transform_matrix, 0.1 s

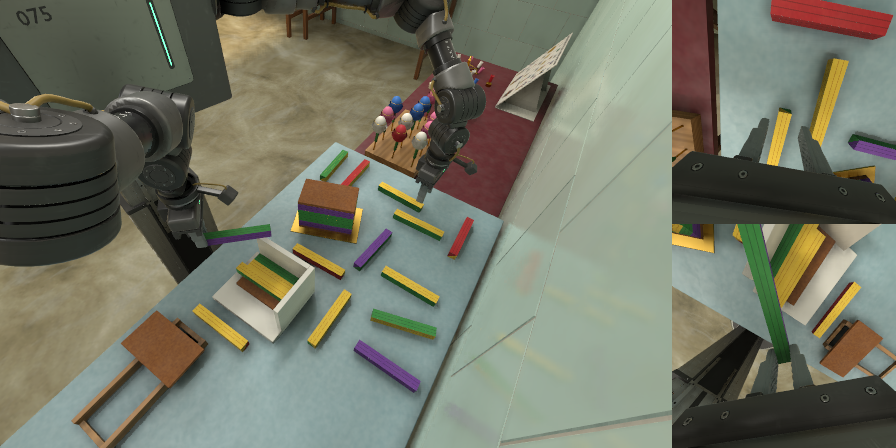R 253 -20 180, 0 0 -100, 85 -52 0, 18. L 445 548 72, 0 0 -100, 17 -99 0, 42. Base. Camera 708 -108 741, -41 45 -79, 69 72 5
right matrix: 0.519 0.855 0.003 0.253 0.855 -0.519 0.000 -0.020 0.002 0.003 -1.000 0.180; gripper: 0.018
left matrix: 0.986 0.168 -0.001 0.445 0.168 -0.986 0.002 0.548 -0.001 -0.002 -1.000 0.072; gripper: 0.042
base: 0.000 0.000 0.000

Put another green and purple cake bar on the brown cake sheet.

right matrix: 0.817 0.576 -0.002 0.266 0.576 -0.817 0.000 -0.010 -0.001 -0.001 -1.000 0.148; gripper: 0.015
left matrix: 0.986 0.168 -0.002 0.446 0.168 -0.986 0.002 0.548 -0.001 -0.002 -1.000 0.072
